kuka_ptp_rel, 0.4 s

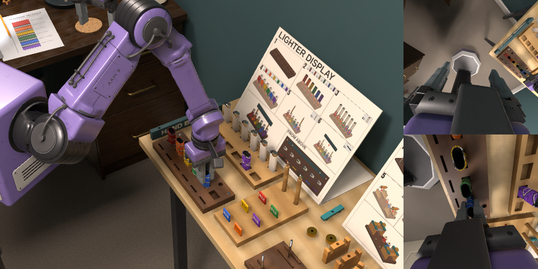R joints 138 12 -19 118 17 -22 -91, 398 -385 52, 0 -1 -100, 90 -44 1, 17. L joints 151 -3 36 84 8 -84 66, 491 17 324, 0 0 -100, 4 -100 0, 94. Torso joints 741. Base. Camera -503 -968 1225, 60 40 -69, 55 -84 0

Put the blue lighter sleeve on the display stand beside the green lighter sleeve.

R: PTP_REL {A1 -0.03, A2 0.02, A3 0.00, A4 -0.05, A5 0.00, A6 -0.06, A7 0.02}
R: GRIP(30.1)
